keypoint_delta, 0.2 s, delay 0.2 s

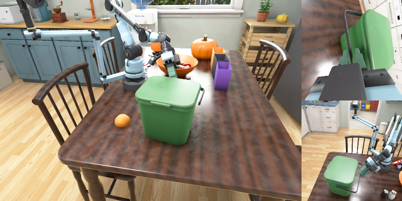R 93 383 736, 18 67 -72, -28 -67 -69, 22. Camera 1296, -2 54 84, 100 3 0

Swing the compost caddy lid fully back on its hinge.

R497443497520521540506519512
